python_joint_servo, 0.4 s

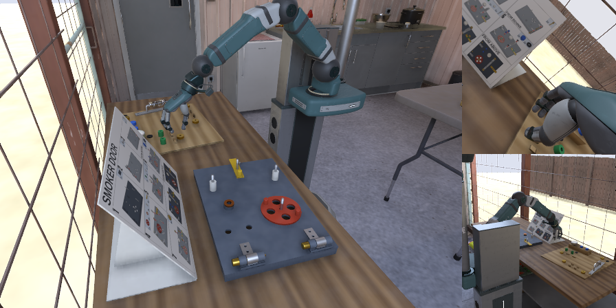R joints 84 40 84 19 0, 141 -670 111, 0 1 -100, 9 -100 -1, 30, tips 15 24 125, 24 69 126, 6 69 125. Torso joints 630. Base. Camera 1078 -796 581, -80 29 -53, 33 94 1
arm.servo_j([1.473, 0.703, 1.466, 0.332, 0.004])
arm.gripper.move(0.030)
arm.move_thumb(0.015, 0.024, 0.125)
arm.move_index(0.024, 0.069, 0.126)
arm.move_middle(0.006, 0.069, 0.125)
torso.move(0.630)
base.move(0.000, 0.000, 0.000)

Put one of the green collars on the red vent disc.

arm.servo_j([1.579, 0.826, 1.274, 0.398, 0.001])
